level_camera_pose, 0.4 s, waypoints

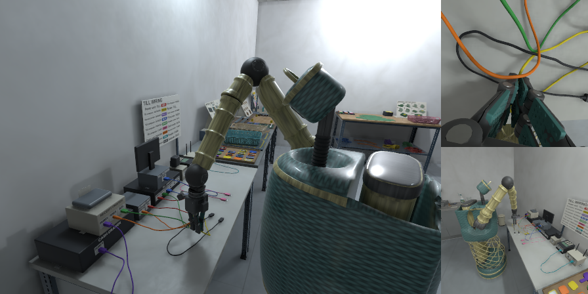R -83 603 789, -1 100 1, 62 0 78, 3. Base. Camera 1474, 1 31 95, 100 -2 0
R479651447499600501562500578003 B500500500

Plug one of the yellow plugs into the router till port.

R479614448500600501562500578000
